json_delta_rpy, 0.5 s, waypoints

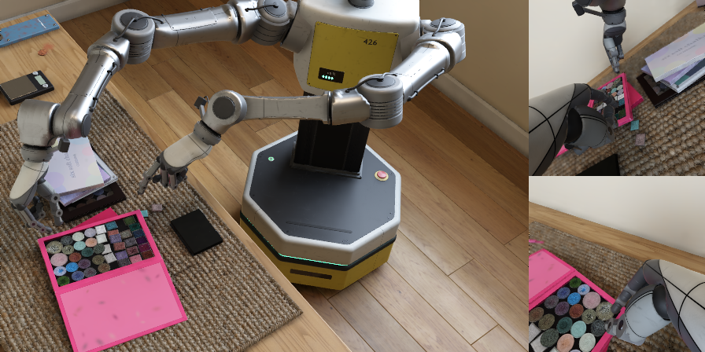R 772 -606 65, 12 46 -88, 78 -59 -20, 3, tips 16 37 134, 17 64 135, 6 47 81, -11 43 72. L 615 -381 72, 12 -12 -99, -71 69 -17, 0, tips 27 -85 102, 31 -119 131, 6 -44 71, -10 -41 63. Camera 1711 -99 1319, -68 -4 -73, -14 99 8

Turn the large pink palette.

{"right": {"position": {"x": 2.8, "y": -3.6, "z": -15.3}, "rotation": {"roll": 0.0, "pitch": 0.0, "yaw": 0.6}, "thumb": {"thumb_x": 0.2, "thumb_y": -0.5, "thumb_z": 0.3}, "index": {"index_x": -0.3, "index_y": 0.8, "index_z": 0.1}, "middle": {"middle_x": 0.4, "middle_y": -0.2, "middle_z": -0.4}, "ring": {"ring_x": -0.2, "ring_y": 0.0, "ring_z": 0.2}}, "left": {"position": {"x": -1.3, "y": -21.1, "z": -40.0}, "rotation": {"roll": -0.3, "pitch": -0.4, "yaw": 0.1}, "thumb": {"thumb_x": 0.1, "thumb_y": 0.3, "thumb_z": 0.2}, "index": {"index_x": 0.0, "index_y": 0.4, "index_z": 0.0}, "middle": {"middle_x": 0.2, "middle_y": 0.1, "middle_z": -1.2}, "ring": {"ring_x": 0.0, "ring_y": 0.0, "ring_z": -0.1}}}
